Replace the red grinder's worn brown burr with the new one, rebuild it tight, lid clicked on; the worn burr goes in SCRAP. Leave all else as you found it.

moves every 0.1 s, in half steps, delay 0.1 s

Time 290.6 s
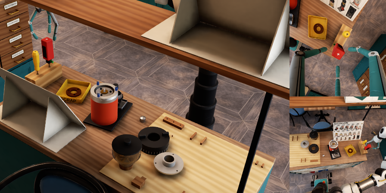C536 R394732681500600500418500557079t500454699i540523699m460523699e464676736

R503584499500508500500t500504500i494497500m506497500
R504596500500508500500t500512499i485492498m515492498
R504602500t500501500i500501500m500501500
R504602500t500496501i505503501
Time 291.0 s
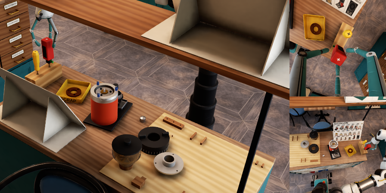C536 R394745681500600500420500560055t500464699i528517698m472517698e464679737

R504598502t500494501m492504501e497514497
R504582502t500498500e498510495
R504562502
R504538500
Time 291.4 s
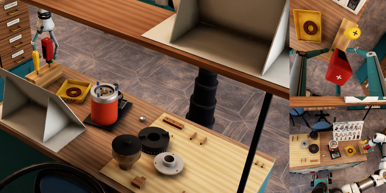C536 R394760681501600500421500561071t500458700i536521700m464521699e464680737

hold
hold
hold
hold
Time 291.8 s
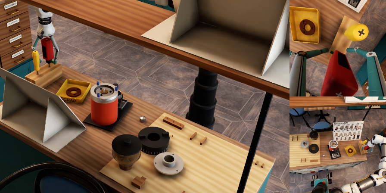C536 R394764681500600500421500561071t500458700i536521700m464521699e464681737

Rt500503500i497498500m502499500
Rt500508500i493495500m507496500
Rt500512500i489494500m510494500
Rt500512500i489494500m510494500
Rt500499500i489494500m510494500
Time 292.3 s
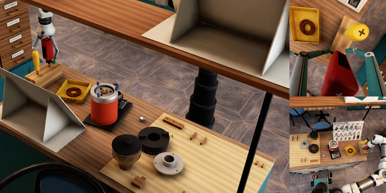C536 R394764681500600500421500561052t500466700i527516700m472516699e464681737

Rt500498499i495497499m510495500
Ri495497499m504498500
Rt500501500i499499500
Rt500508499i492496498m506496498
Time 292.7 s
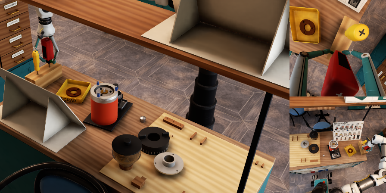C536 R394764681500600500421500561041t500465699i520511700m480511699e464681737

Rt500515497i484491495m515491495
Rt500518495i479488492m520489492
Rt500513497i479489492m520490492
Rt500509498i480491493m519492493
Rt500504500i486495496m512496497
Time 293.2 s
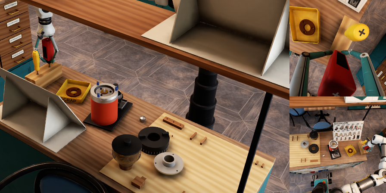C536 R394764681500600500421500561030t500474698i518508699m482507698e464681737

Rt500504499
Rm512496496
hold
Rm513496496
hold
R504494502
hold
R504492502
Ri486496495
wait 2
Rt500503499i489497497m509497497
Rt500501500i496499499m503499499
Rt500499500i501500500m499500500
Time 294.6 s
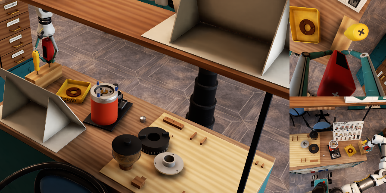C536 R394764681500600500421500561033t500472698i519508699m481508699e464681737

Rt500499500i501501500m499501500
Rt500498500i501501500m499501500
Rt500497500i502501500m498501500
Rt500494500i506504500m494504500
Rt500488501i515511500m485511500
Ri512509500m488510500
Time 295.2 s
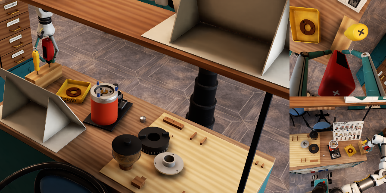C536 R394763681500600500421500561041t500468698i522510699m478510699e464681737

R504498500t500495501
Rt500501501
Rm500500501
hold
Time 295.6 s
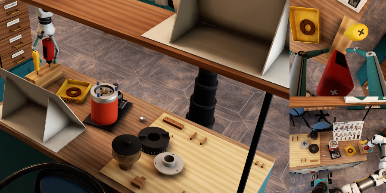C536 R394764681500600500421500561066t500461700i534519699m466519700e464681737

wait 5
R504498502
hold
hold
R502474501t500495500i505503501m495503500
R502450501t500492500i507505501m493504500
R502422501i506504500
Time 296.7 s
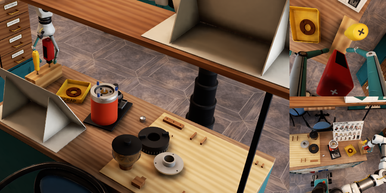C536 R394763681500600500421500561072t500457700i537521700m463521700e464681737

R504410502498500504500
R503420508487500510500
R503438514475500520500
R500464526457500532500
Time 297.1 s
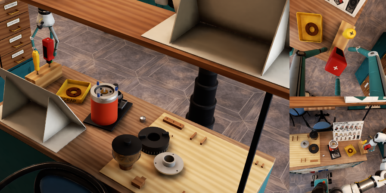C536 R393750681496600495421500561082t500453700i541524699m459523700e467678742

R501482530442500543500
R506496528431500552500e612506660
R510504523426500554500e625516650
R515510517424500555500
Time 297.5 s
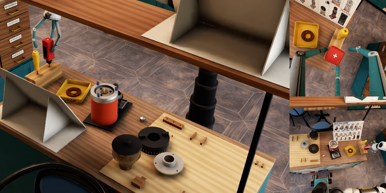C536 R391747683472589465420499560082t500453700i541524699m459523700e482678765

R514516514424500555500e625574607
R512516513431502552500e613614578
R508516512442504543500e600640551
R507514505460502529500
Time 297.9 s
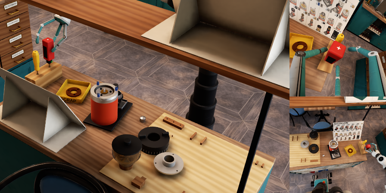C536 R391747684451560436420500561082t500453700i541524699m459523700e501690780

hold
hold
hold
hold
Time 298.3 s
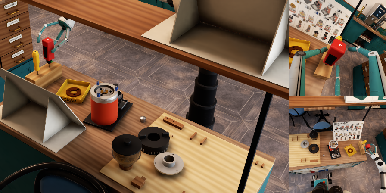C536 R391749683448550431421500561082t500453700i541524699m459523700e505699781

hold
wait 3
R501498498
hold
hold
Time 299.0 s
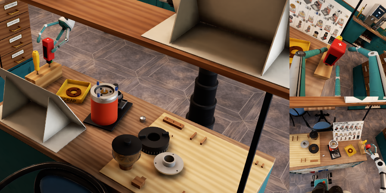C536 R391749683448550431421500561082t500453700i541524699m459523700e505700781

R503496497
hold
hold
R503496499
hold
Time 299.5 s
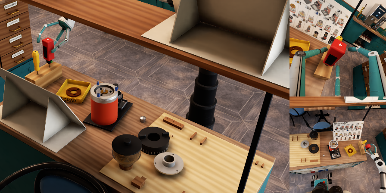C536 R391748683448550431421500561082t500453700i541524699m459523700e505700781

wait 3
R507498499500502500500t500506500i495497500m505497500
R512500498t500511500i490495500m510495500
Rt500512500i489494500m511494500
Rt500512500i490494500m511494500
Rt500502500i490494500m511494500
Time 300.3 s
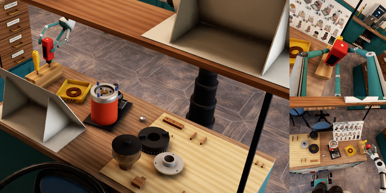C536 R392749683447550432421500561059t500464700i531518700m470518700e506699781

R503498499t500498500i490494500m500499500
Rt500511497i490494497m509493497
Rt500532491i475485490m528482489
Rt500547483i459474479m548472476
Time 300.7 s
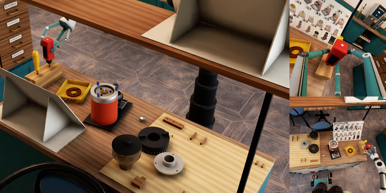C536 R392749683447550432421500561050t500464700i523515700m474515700e506699781

Rt500549481i457468475m547468473
Rt500548481i466466479m536466478
Rt500545483i472465481m526466481
R504492502i473465482m525465482
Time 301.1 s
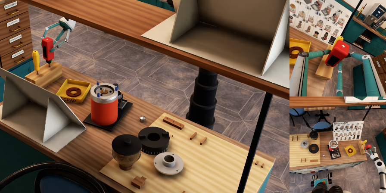C536 R392749683447550431421501561034t500467698i511516696m491515695e506699781

R504472502t500546483i474465482m524465482
R504446502i476464482m524464482
R504410500i477464483m523464483
R508390497t500547482i478464483m522464483
R517388485499496502500t500548482i480464483m521464483
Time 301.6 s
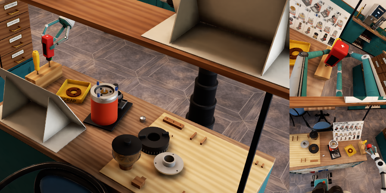C536 R392741683447550432421500561033t500466698i511514696m490513696e506693783

R529398471500492500500i481464484m519464484
R550414447500482500500
R567428426501474498500i483464485m517464485
R581436407499470497500i484464485m516464485e479500487
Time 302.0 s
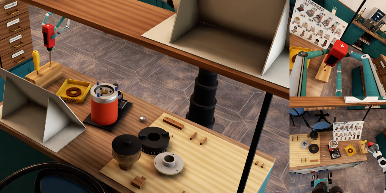C536 R397727678450550429418500557033t500464698i511512696m490512695e505687783

R588438400499466497500
R591440399498466499500i485465486
R593440399500464500500
R593440397500464500500
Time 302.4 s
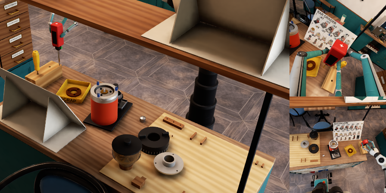C536 R409719665462551422410501544032t500462698i510511695m490510695e502687781

R591440397501464498500
R591440397501466498500
R591440397501466498500e447494459
R591442397501466498500e443496453
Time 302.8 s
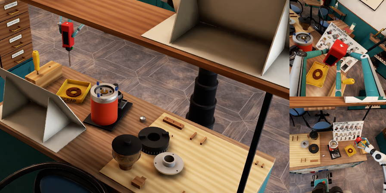C536 R425709646479551417403501525032t500462698i510511695m490510695e494684776

R591444397499466497500
R591456399499466497500
R591468399499468497500i487466487m516466486
R589482402500470500500
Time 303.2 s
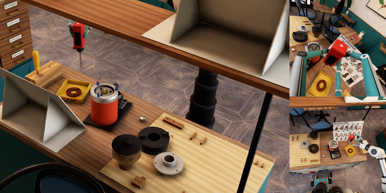C536 R440702630495551414400502507032t500462698i510511695m490510695e484682767

R588494406500472500500
R586502410500474500500
R583506413500476500500
R573504426500480500500
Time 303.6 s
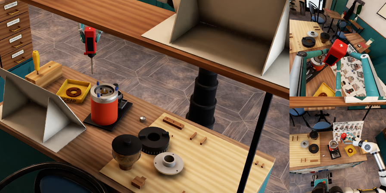C536 R453701615508552415400502492032t500462698i511510696m490510695e476680758

R558504442500484500500
R538500464t500553481
hold
hold
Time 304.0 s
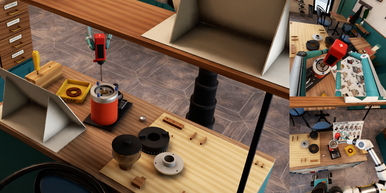C536 R462702606515552416401502483032t500462698i511510696m490510695e472679752

hold
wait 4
R506496502
hold
hold
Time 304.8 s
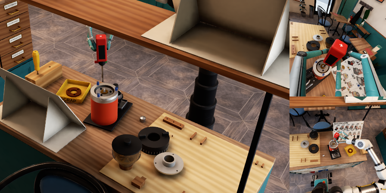C536 R463703605516552416401502483032t500462698i511510696m490510695e472679752

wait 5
R502496501
R497496501
R492496503
R491498505t500553480i488467487m515467486
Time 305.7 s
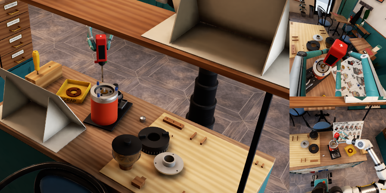C536 R462703606516552416401502483032t500462698i511510696m490510695e472679752

R494500504
R499504502
R502506501
R504508500
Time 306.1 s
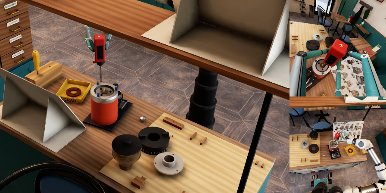C536 R461704606516552416401502483032t500462698i511510696m490510695e472679752

R504508502
R506510502
R504510502
R504510500
